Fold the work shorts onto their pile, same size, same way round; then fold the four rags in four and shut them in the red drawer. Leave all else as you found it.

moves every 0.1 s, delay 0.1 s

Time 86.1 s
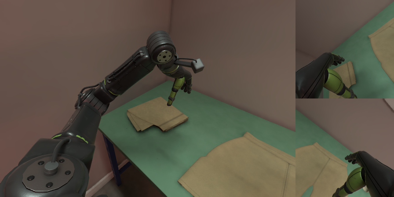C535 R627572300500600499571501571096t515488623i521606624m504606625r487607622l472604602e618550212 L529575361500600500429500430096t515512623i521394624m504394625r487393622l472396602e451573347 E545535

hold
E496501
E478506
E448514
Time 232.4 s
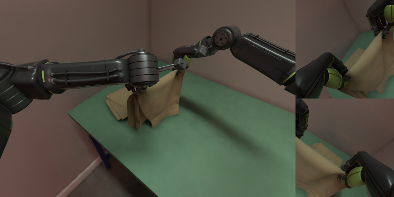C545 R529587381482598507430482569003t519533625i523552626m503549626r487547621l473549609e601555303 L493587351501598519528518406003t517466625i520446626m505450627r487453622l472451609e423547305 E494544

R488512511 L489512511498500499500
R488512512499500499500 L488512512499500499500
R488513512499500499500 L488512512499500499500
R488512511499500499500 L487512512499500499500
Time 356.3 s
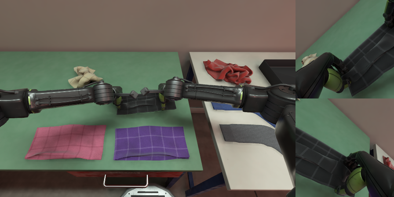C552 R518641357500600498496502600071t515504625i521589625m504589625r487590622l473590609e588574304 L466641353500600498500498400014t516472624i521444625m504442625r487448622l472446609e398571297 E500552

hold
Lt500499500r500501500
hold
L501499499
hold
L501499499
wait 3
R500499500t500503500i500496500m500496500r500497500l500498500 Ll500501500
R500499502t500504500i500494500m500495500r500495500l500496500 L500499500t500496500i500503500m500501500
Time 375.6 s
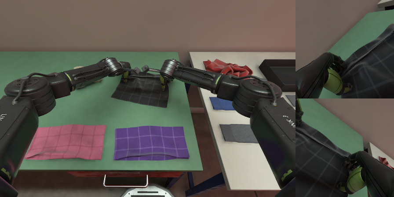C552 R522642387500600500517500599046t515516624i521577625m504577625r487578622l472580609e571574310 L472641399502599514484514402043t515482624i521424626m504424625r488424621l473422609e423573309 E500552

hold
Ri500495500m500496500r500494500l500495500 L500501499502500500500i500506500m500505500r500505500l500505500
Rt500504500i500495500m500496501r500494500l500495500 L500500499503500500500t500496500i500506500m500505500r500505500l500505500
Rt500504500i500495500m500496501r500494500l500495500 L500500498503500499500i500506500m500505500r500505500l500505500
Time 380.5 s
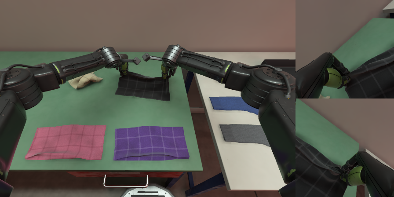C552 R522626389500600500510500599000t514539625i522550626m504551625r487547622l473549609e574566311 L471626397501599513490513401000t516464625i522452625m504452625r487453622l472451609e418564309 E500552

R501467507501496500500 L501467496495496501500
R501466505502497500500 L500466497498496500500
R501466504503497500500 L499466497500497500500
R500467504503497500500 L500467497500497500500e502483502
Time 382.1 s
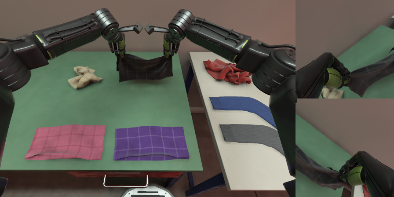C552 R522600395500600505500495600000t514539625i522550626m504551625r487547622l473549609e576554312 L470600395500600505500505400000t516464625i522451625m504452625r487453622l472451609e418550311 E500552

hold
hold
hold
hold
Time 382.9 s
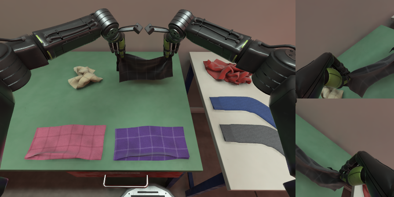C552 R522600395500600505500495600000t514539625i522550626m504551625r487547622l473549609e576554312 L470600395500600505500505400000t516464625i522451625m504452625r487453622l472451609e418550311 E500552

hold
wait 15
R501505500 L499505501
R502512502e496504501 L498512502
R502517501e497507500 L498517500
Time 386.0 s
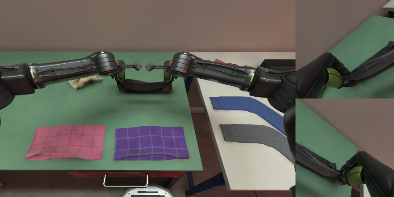C552 R523621372500600509500491600000t514539625i522550626m504551625r487547622l473549609e590566306 L469621373500600509500509400000t516464625i522451625m504452625r487453622l472451609e404561304 E500552

hold
R500499499 L501499499
hold
hold
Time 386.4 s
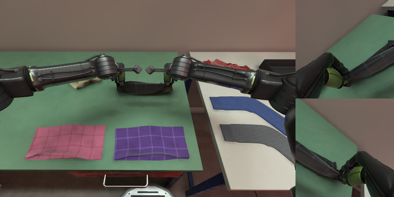C552 R524622372500600509500491600000t514539625i522550626m504551625r487547622l473549609e590566305 L470622371500600508500508400000t516464625i523451625m504452625r487453622l472451609e404561303 E500552

hold
hold
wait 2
R500502495502500500500 L500503495502500500500
R501507490504500500500 L499507490504500500500
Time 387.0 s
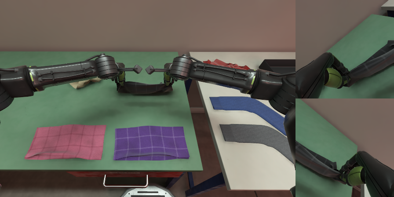C552 R523622371500600510500490600000t514539625i522550626m504551625r487547622l473549609e590566305 L470623371500600509500509400000t516464625i522451625m504452625r487453622l472451609e404562303 E500552

R501512484505500500500 L498511484506500500500
R501513481507500500500e507510493 L499513481507500501500
R501515479508500500500e508511492 L499516479507500501500
R501515479508500500500 L499516479508500500500
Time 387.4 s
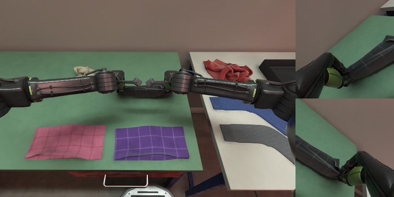C552 R524629364500598520500480598000t514539625i522550626m504551625r487547622l473549609e594571302 L469629364500598519500519402000t516464625i522451625m504452625r487453622l472451609e400567300 E500552

R501516479508500500500 L499516479509500500500
R501515479509500500500 L499515479509500500500
R501516478509501500500 L500516479509500500500e497516492
R500515479509501500500 L500515479510500500500e499516493
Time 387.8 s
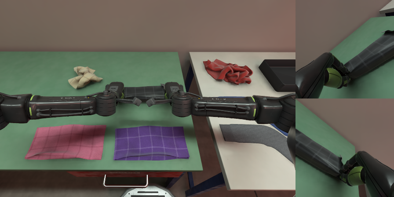C552 R524636355500595532500468595000t514539625i522550626m504551625r487547622l473549609e596579298 L469636355500595532500532405000t516464625i523451625m504452625r487453622l472451609e398575296 E500552

R500512482508500500500 L500512482508500501500
R501508487506500500500 L500508487506500500500
R501504493503500500500 L500503494
L500501497
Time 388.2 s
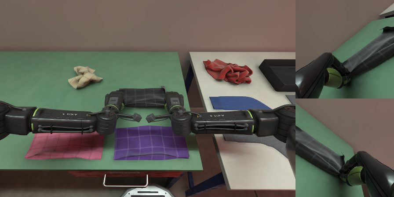C552 R524639350500591540500460591000t514539625i522550626m504551625r487547622l473549609e596584295 L469639350501591540500540409000t516464625i522452625m504452625r487453622l472451609e398579294 E500552

hold
hold
hold
hold
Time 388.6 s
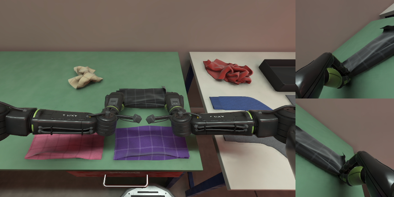C552 R524639350500591541500459591000t514539625i522550626m504551625r487547622l473549609e596584295 L469639350501591540500540409000t516464625i522452625m504452625r487453622l472451609e398579293 E500552

L500499500
hold
L499499500
hold
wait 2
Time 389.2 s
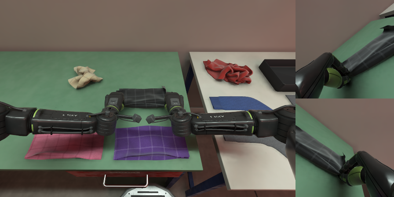C552 R524639350500591541500459591000t514539625i522550626m504551625r487547622l473549609e596584295 L469639350501591540500540409000t516464625i522452625m504452625r487453622l472451609e397579293 E500552

L500499499
hold
R500499499499500500500t503516494i498491497m501497499r500502500l499502500 L500499499499500500500t501483493i498508496m500503498r500498500l500499500
R500499498497500500500t502502498i499504500m500508500r500508500l497512502 L500499498497500500500t500496498i499493502m499491501r499489501l498491502
R500499496494500500500t501484500i500521502m500521501r498527502l498524501e500492504 L500499497494500500500t499513500i500478502m499478501r498474501l498479502
R501500495491500500500t501476500i500526499m500525500r499526501l500525500 L500499495491500500500t499520500i500474501m500474501r499473500l500476500
R500499494489499500500i499523499m500518500r501517500 L500499494489500500500t499521500i499479499r501483500l501482499
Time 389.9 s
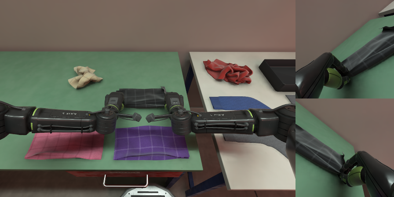C552 R524640350500593536500464593004t515538624i522556626m504558625r487556622l470560611e596583296 L469640350500593536500536407004t516464624i522445627m504444626r486443623l470442611e397578294 E500552

R499499493489499500500t500488500i499511499m500509500r502508498l501508499 L501499493488500500500t500511499i499487498m501488499r502491499l502492499
R499499492489500500500i499503500m500503500r501505499l501505499 L501500492488500500500r501496499l501493499
R500499492488500500500 L500500491489500500500t500501500
R500499491488500500500 L500499491489500500500e500490504
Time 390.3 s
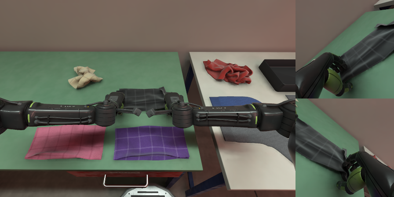C552 R524640346500598520500480598046t515516624i521578626m504577625r488576622l472577610e597579297 L469640346500598519500519402045t515483624i521423625m504423625r488424622l472424610e397575295 E500552

R500499491489500500500 L500499490489500500500
R500499490489500500500 L500499490488500500500
R500500489489500500500 L500499489488500500500
R500500489490500500500 L501499489490500500500
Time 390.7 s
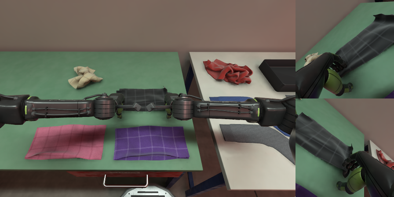C552 R524640342500600502500498600046t515516625i521577626m504577625r488578622l472580609e597577298 L469641342500600502500502400047t515484624i521422625m504422625r487422621l472420609e397572296 E500552

R500499491492499500500 L501499491492500500500
R500499494494499500500 L500499494495500500500
R500499497e499496502 L500499497498500500500
Re499497502
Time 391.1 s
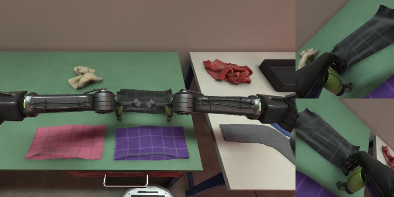C552 R524641338500599490500510599046t515516625i521577626m504577625r488578622l472580609e597576298 L469641338500600490500490400047t515484624i521422625m504422625r487422621l472420609e397570297 E500552

hold
hold
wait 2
R500500500
hold
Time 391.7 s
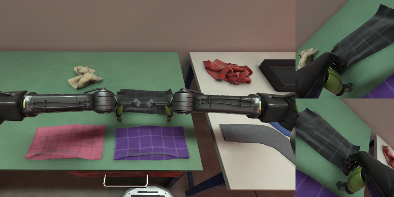C552 R524640338500599489500511599046t515516625i521577626m504577625r487578622l472580609e597575299 L469641338500599490500490401047t515484624i521422625m504422625r487422621l472420609e397570297 E500552

hold
hold
hold
R502491497 L499492496
R503483495 L498483494
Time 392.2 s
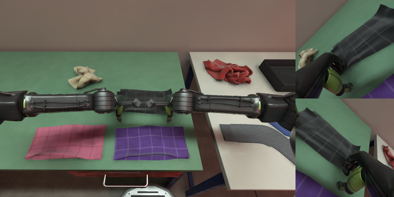C552 R524640338500599489500511599046t515516625i521577626m504577625r487578622l472580609e597575299 L469640338500599490500490401047t515484624i521422625m504422625r487422621l472420609e397570297 E500552

R504475494 L496475495e494485499
R504471495 L493471495
R504470497 L487470497
R503472498 L482472498
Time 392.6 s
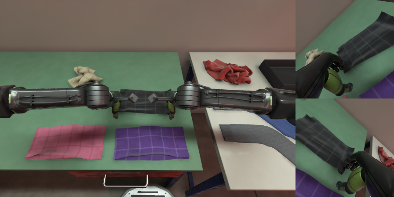C552 R525630336500599490500510599046t515516625i521577626m504577625r488578622l472580609e599571299 L466630336500599490500490401047t515484624i521422625m504422625r487422621l472420609e394565296 E500552

R502474499 L476474499
R501477499e503486502 L472477499
R501483499 L474482499
R501488499 L480488499
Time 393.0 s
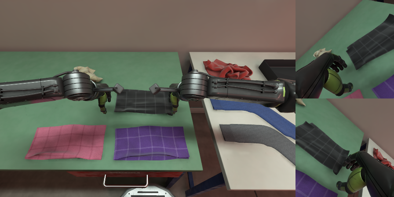C552 R526619336500599489500511599046t515516625i521577626m504577625r488578622l472580609e601565299 L456619336500599490500490401047t515484624i521422625m504422625r487422621l472420609e385559288 E500552

L489494499
R501497500
hold
hold
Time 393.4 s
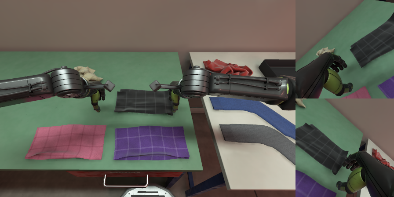C552 R526617336500599489500511599046t515516625i521577626m504577625r488578622l472580609e602563299 L452617336500599490500490401047t515484624i521422625m504422625r487422621l472420609e382557284 E500552

hold
hold
B500502500
B501508500
B501517500
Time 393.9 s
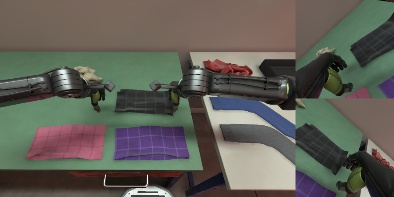C552 R526617336500599489500511599046t515516625i521577626m504577625r488578622l472580609e600563299 L451617336500599490500490401047t515484624i521422625m504422625r487422621l472420609e380557284 E500552

L497499500 B501527500
B502536500
B503543500
R498499499 B503549500
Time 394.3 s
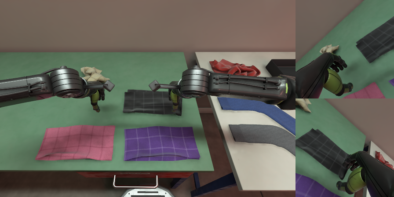C552 R526617336500599489500511599046t515516625i521577626m504577625r488578622l472580609e600563300 L451617336500599490500490401047t515484624i521422625m504422625r487422621l472420609e381557284 E500552

B503554499
L501499499 B504558499
B504560500
B503561500
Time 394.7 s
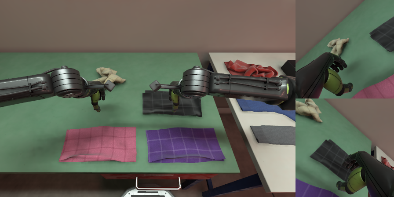C552 R526617336500599489500511599046t515516625i521577626m504577625r488578622l472580609e604563299 L452617336500599490500490401047t515484624i521422625m504422625r487422621l472420609e384557284 E500552

B503561500
B504559500
B504555500
B503550499
